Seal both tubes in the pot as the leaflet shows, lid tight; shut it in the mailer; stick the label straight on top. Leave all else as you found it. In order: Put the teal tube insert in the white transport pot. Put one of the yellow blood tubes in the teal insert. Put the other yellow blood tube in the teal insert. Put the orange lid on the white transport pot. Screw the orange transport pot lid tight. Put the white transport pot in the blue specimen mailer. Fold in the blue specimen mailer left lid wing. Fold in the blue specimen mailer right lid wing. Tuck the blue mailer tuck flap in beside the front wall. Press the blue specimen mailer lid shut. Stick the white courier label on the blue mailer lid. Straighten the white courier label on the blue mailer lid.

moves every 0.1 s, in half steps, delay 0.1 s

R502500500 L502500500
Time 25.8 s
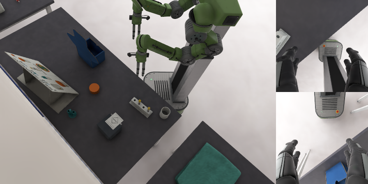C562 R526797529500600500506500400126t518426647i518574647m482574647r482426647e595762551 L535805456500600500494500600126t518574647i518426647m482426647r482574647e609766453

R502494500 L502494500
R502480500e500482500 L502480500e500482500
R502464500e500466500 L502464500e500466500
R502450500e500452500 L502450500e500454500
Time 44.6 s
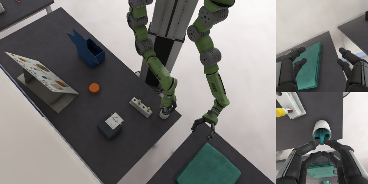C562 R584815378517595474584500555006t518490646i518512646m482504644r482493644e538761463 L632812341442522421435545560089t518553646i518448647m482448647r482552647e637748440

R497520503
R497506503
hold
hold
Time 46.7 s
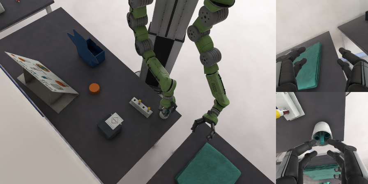C562 R584818378517595474584500555028t518478647i518522647m482522647r482478646e538762463 L632812341442522421435545560089t518553646i518448647m482448647r482552647e637748440

R469440503509508504500
R444450504517514506500
R421472505523520509500
R407488504526524512500
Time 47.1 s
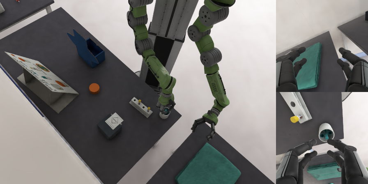C562 R576808378513597481587498549028t518478647i518522647m482522647r482478646e538758461 L632812341442521421435545560089t518553646i518448647m482448647r482552647e637748440

R403486503528524514500
R415480503524522514500
R436482504518516510500
R460488503513510507500
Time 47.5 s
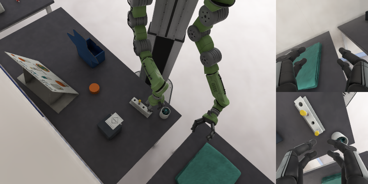C562 R558805379503600496594499534028t518478647i518522647m482522647r482478646e535754456 L632812341442522421435545561089t518553646i518448647m482448647r482552647e637748440

R481494504
R495498503502502502500
R497500503
hold
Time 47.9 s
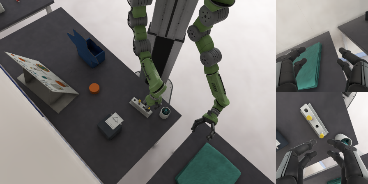C562 R555804379500600500595500531028t518478647i518522647m482522647r482478646e534752454 L632812341442522421435545560089t518553646i518448647m482448647r482552647e637748440

R498512502
R498534500
R498550500500500502500
R498556500
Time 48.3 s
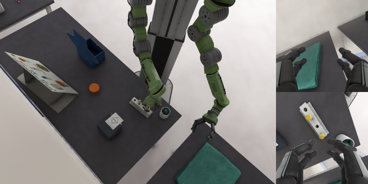C562 R554808379500600500595500531028t518478647i518522647m482522647r482478646e534753453 L632812341442522421435545560089t518553646i518448647m482448647r482552647e637748440

R500554502
R500548502
R500532502
hold
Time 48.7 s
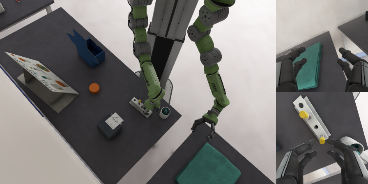C562 R554820379499600500595501531028t518478647i518522647m482522647r482478646e535756453 L632812341442522421435545560089t518553646i518448647m482448647r482552647e637748440

hold
hold
R498500502t500505500i500495500m500495500r500504500
hold
Rt500505500i500495500m500495500r500504500
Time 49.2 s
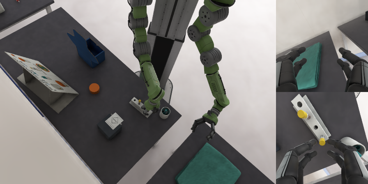C562 R554821379499600500595501531026t518479647i518521647m482521647r482479646e534757454 L632812341442522421435545560089t518553646i518448647m482448647r482552647e637748440

Rt500505500i500495500m500495500r500504500
R499498504i500495500m500495500r500504500
Rr500504500
Rt500504499i500494498m500495498r500504499
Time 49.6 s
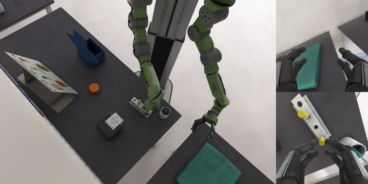C562 R554821379499600500595501531014t518485647i518515647m482515647r482484646e534757454 L632812341442522421435545560089t518553646i518448647m482448647r482552647e637748440

Rt500510496i500486494m500488495r500511496
Rt500513494i500481491m500484492r500515493
Rt500510495i500485493m500490495r500510495
Rt500510496i500486494m500495498r500505498
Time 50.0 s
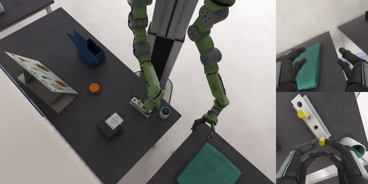C562 R554821379499600500595501531010t518487646i518514646m482505643r482493643e534757454 L632812341442522421435545560089t518553646i518448647m482448647r482552647e637748440

Rt500509497i500487495m500496499r500504499
Rt500510497i500486495m500495499r500505499
R500488502m500495498
R500470502t500508497i500488496m500498499r500503499
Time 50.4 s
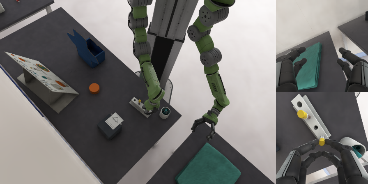C562 R554821379499600500595501531011t518487647i518514646m482505643r482492644e534757454 L632812341442522421435545560089t518553646i518448647m482448647r482552647e637748440

R499452504500502500500t500506498i500491497m500501500r500500499
R501438506500504498500t500505498i500493498m500502501r500498501
R508424508498512498500t500504498i500494498m500503501r500497501
R518416510499522496500t500503498i500495498m500503501r500497501
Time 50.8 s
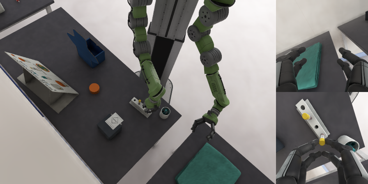C562 R554814379499600499595501530011t518487647i518514647m482506644r482492644e534755454 L632812341442522421435545561089t518553646i518448647m482448647r482552647e637748440

R535420510501530496500t500503499m500503501r500497501
R548434505502534498500t500503499i500496499m500503501r500497501
R559454501502536502500t500505498i500492497m500498499r500502499
R564472498501538504500t500506498m500497499
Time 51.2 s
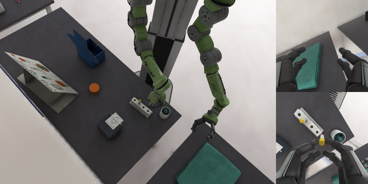C562 R561797380502600498599498511012t518486647i518515647m482510645r482488645e537751453 L632812341442521421435545560089t518553646i518448647m482448647r482552647e637748440

R568486499501536504500e535480479 Le500502498
R572498500502536502500t500506498i500491497m500497499r500503499
R567508501500532500500m500499500r500501500
R555510502500524498500t500505498i500492497
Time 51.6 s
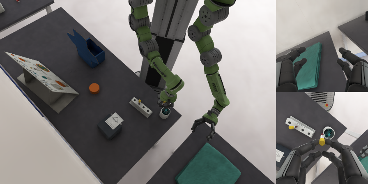C562 R575793380498600499599502485011t518487647i518514647m482507644r482491644e544747448 L632812341442522421435545560089t518553646i518448647m482448647r482552647e637748440

R534508502501514496500t500504499i500494498m500502501r500498501
Rt500503499i500495498m500503501r500497501
Ri500496499m500503501r500497501
Rt500503499m500503501r500497501
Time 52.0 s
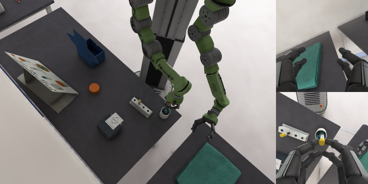C562 R584796380499600500596501473012t518486647i518514647m482508645r482490645e548747446 L632812341442522421435545560089t518553646i518448647m482448647r482552647e637748440

Ri500497499
R497508503m500502501r500498501
R495524505498500498500t500502499
R495538505i500496499
